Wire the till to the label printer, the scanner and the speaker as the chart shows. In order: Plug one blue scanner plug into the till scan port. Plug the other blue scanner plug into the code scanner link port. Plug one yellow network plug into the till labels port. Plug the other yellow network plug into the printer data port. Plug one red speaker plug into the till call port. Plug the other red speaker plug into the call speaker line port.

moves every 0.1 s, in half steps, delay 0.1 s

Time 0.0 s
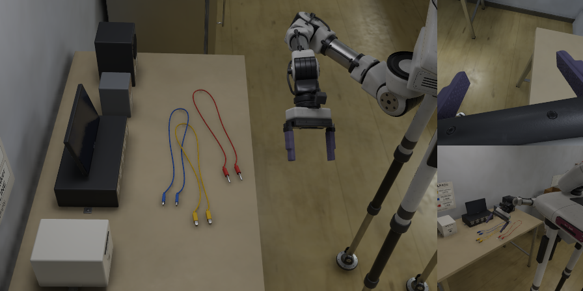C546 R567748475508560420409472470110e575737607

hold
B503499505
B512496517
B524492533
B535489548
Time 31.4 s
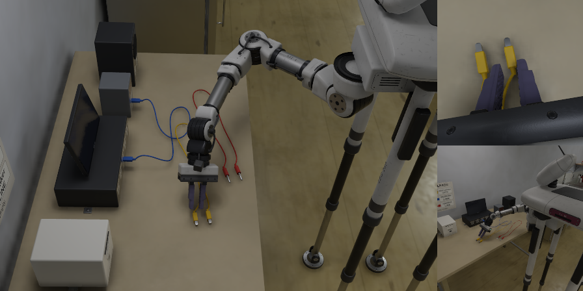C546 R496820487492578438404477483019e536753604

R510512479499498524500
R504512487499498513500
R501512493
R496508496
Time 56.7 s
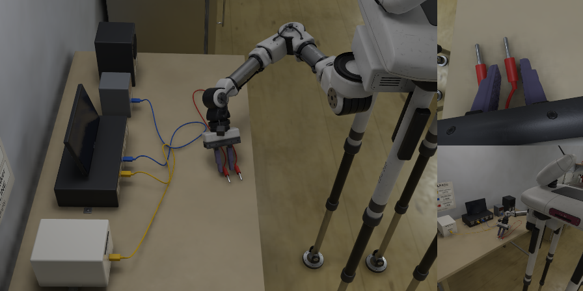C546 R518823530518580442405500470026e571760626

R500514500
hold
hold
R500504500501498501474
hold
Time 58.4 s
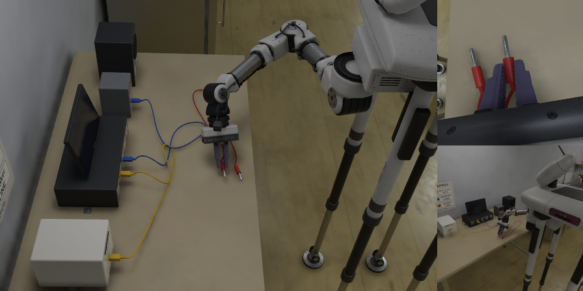C546 R513817532508579439401500487013e574757627

R439468530497556500500
R438470531496556501500
R436476533496556501500
R435482534497556503500
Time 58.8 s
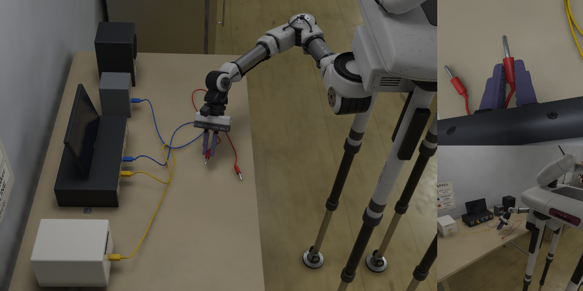C546 R500811538484578439404501527013e579751629

R435490537497556503500
R435494537497558503500
R434498538497558503500
R434496538497556503500
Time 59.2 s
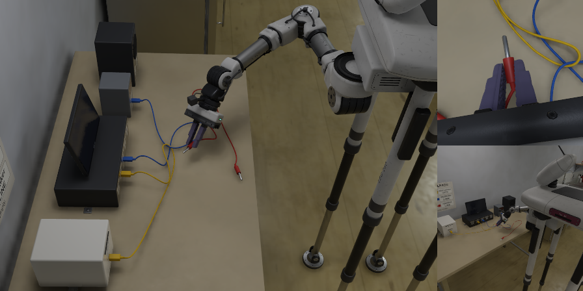C546 R486810546459576450423500564013e579743629

R435498540497556503500e480472492
R435496540500556503500e476498493
R437498541500558503500e476526496
R437496541499558504500e470540493
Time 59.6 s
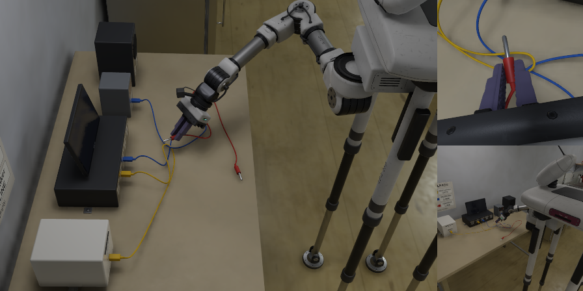C546 R472809554441575470454500589013e574741627

R438498543499558504500
R439500541500554503500
R445510533500544503500
R446518523500532503500
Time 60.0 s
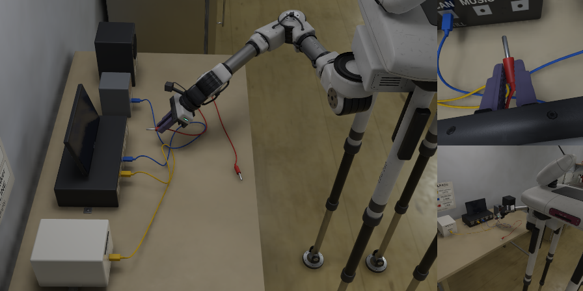C546 R460809562432573492490501599013e567750625

R451526513500518500500
R459530504501508499500
R470526502
R480518500
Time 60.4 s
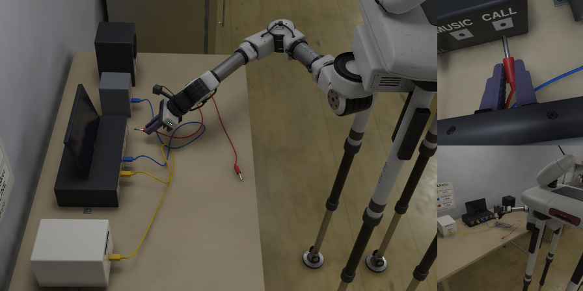C546 R451815564432573499498500600013e559756621

R492510500
hold
R500500500
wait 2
R497500500500500497500
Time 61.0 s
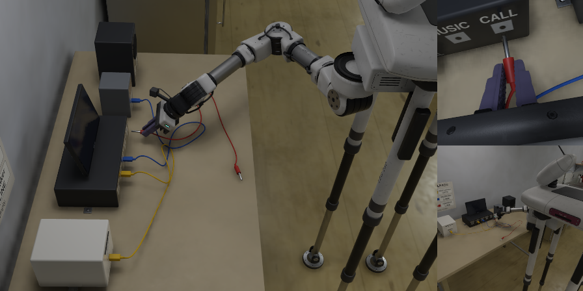C546 R450816564432573499498500600013e558756620

R494498500499500493500
R492498500500500492500e483478492
R490496499501500490500
R490496499501500490500
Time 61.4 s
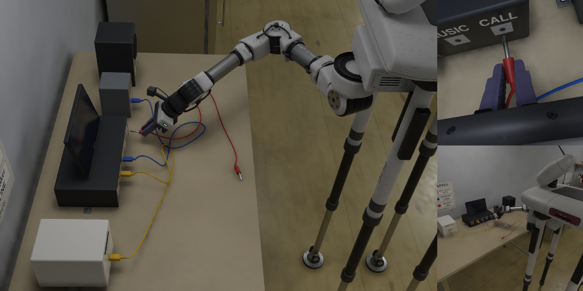C546 R448816564436576499498500600013e555753619

R490498499500500492500
R490498499
R490500501
R490500501
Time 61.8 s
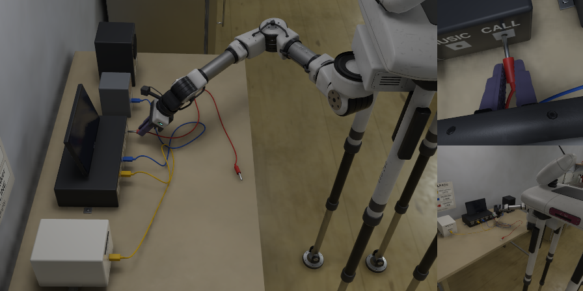C546 R446815564439580499498500600013e553751617

R489500500
R487498499
R489498500
R489498500
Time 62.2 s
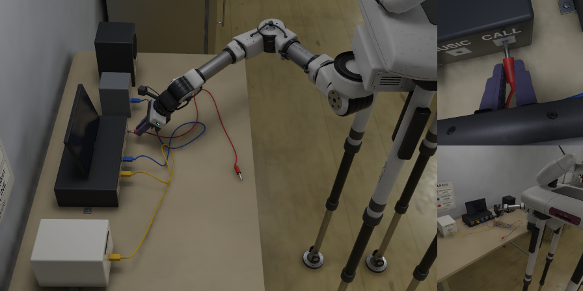C546 R444816564440580499498500600013e551751616

R489498500
R486498500
R484498499
R487498499
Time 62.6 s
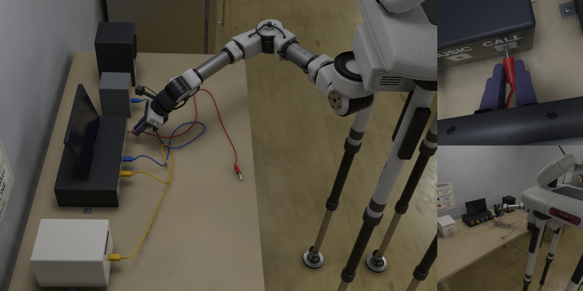C546 R442816564440580499498500600013e550752615

R484498499
R482498499
R480498500
R480498500
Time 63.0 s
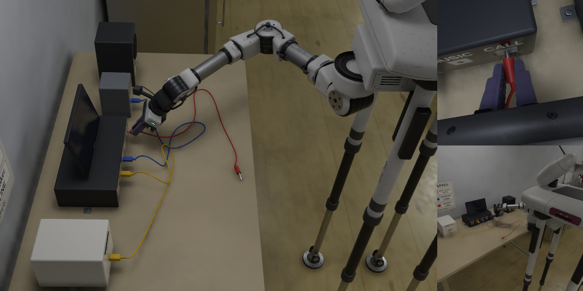C546 R440816564441580499498500600013e548752614

R482498499
R482498499
R482498499
hold
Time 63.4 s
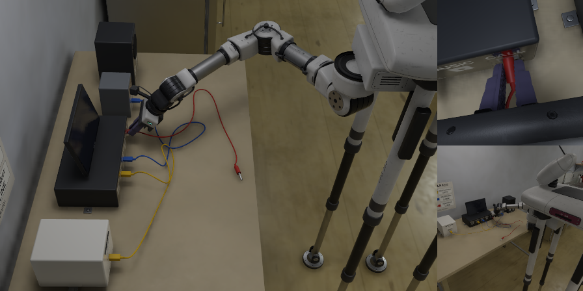C546 R439816564441581499498500600013e547752613

hold
R494498500
R503498500
R506498500
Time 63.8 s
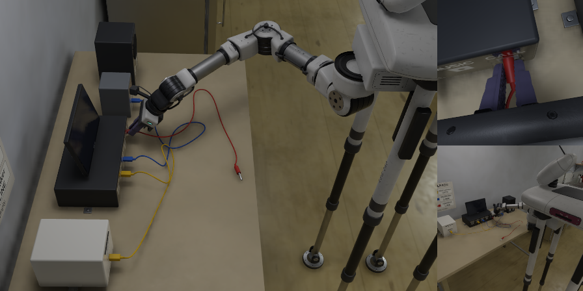C546 R439816564440580499498500600013e548752614

hold
R504498499
hold
R500498500
hold
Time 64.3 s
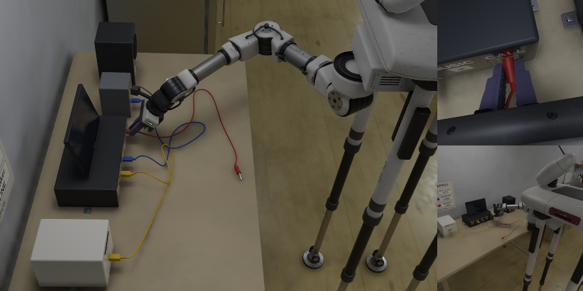C546 R439816564439580499498500600013e548752614

hold
hold
R501500501500500500513
hold
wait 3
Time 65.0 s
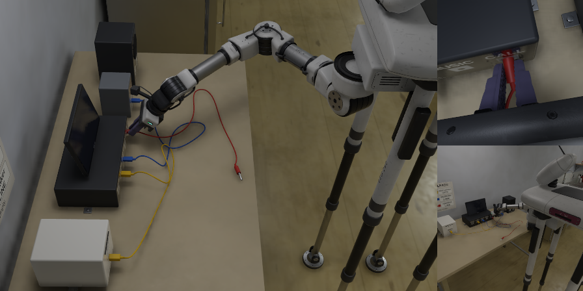C546 R439816564440580499498500600024e548752614

hold
R501498499
R504492499
R511482500500498500500
R524470498500490500500
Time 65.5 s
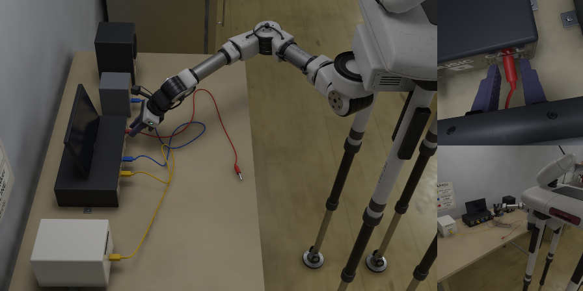C546 R440815564440580499498500600026e549751615

R534462497500478500500
R548462491500464500500
R558470487500452500500
R566480481500446500500
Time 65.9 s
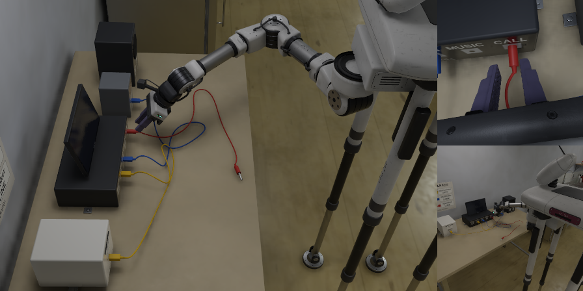C546 R448807563441580487479500598026e558746621

R569490478500442500500
R572496476500442500500
R573500474497442500500
R576502474499442499500
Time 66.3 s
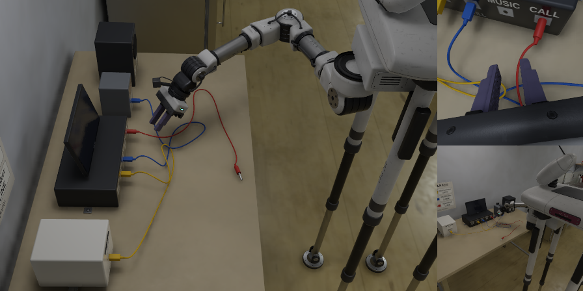C546 R463805558450579465442499581026e569748626

R578502473499442499500
R579500474500442500500
R579500474500440500500
R579500477499440499500
